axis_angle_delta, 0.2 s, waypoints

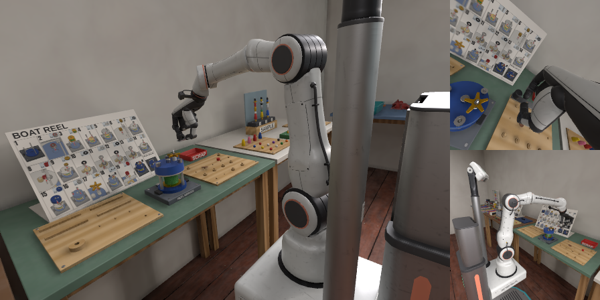R 657 -90 168, 5 -1 -100, 100 -1 5, 3, tips 24 49 155, 26 82 157, 9 64 89, -14 61 79, -31 60 72. Base. Camera -160 533 426, 66 -69 -30, -74 -67 -8

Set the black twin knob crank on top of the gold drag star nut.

position: -3.8 8.6 1.3; rotation: 0.13 0.22 0.97 2.0; gripper: 0.0; thumb: 0.1 0.9 -0.4; index: 0.1 -0.8 -0.4; middle: 0.0 -0.1 0.1; ring: 0.0 0.0 0.0; little: 0.1 0.0 0.0
base: -0.1 0.0 0.0
